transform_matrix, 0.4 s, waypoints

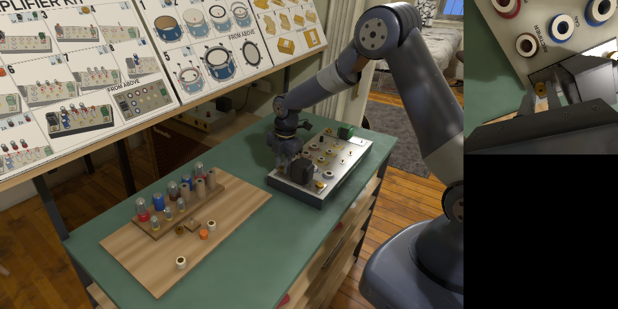R 562 28 72, -1 0 -100, -99 -15 1, 22. Base. Camera -27 611 647, 71 -46 -54, -56 -83 -2
matrix: 0.149 -0.989 -0.005 0.562 -0.989 -0.149 -0.001 0.028 0.000 0.005 -1.000 0.072; gripper: 0.022
base: 0.000 0.000 0.000

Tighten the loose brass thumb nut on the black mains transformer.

matrix: -0.696 -0.718 -0.005 0.562 -0.718 0.696 -0.007 0.028 0.008 -0.001 -1.000 0.072; gripper: 0.012
